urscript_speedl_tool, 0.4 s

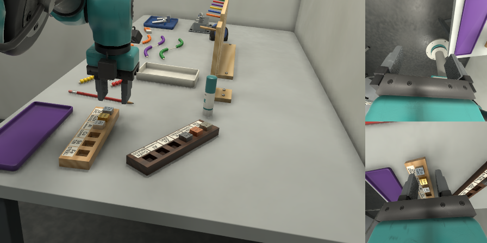R -119 316 729, 1 99 12, 99 1 -14, 40. L -458 182 727, 0 100 0, 88 0 -47, 94. Camera 384, 4 45 89, 100 -8 0

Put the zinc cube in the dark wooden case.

speedl(in_tool([0.007, -0.034, 0.051, 0.00, 0.03, -0.12]), a=5) # right
rq_move(146) # right
speedl(in_tool([0.000, 0.000, 0.000, 0.00, 0.00, 0.00]), a=5) # left
rq_move(0) # left
